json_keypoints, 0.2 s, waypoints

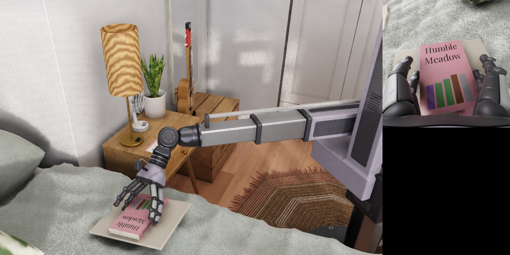R 40 939 59, -53 59 -61, 81 56 -17, 126, tips 18 -74 147, 18 74 147, -18 67 149, -18 -65 149. Camera -766 1045 820, 81 -29 -51, -34 -94 -1
{"arm": {"points": [103.4, 868.2, 132.4, -19.6, 897.8, 71.3, 98.9, 979.7, 47.0], "thumb": [18.4, -73.7, 146.8], "index": [18.4, 73.8, 146.6], "middle": [-18.4, 67.2, 148.9], "ring": [-18.4, -65.5, 149.4]}}

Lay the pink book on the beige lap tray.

{"arm": {"points": [103.8, 866.8, 132.9, -19.4, 897.4, 72.7, 99.4, 978.7, 48.1], "thumb": [18.4, -73.2, 146.8], "index": [18.4, 73.5, 146.8], "middle": [-18.4, 71.2, 147.9], "ring": [-18.4, -72.0, 147.3]}}
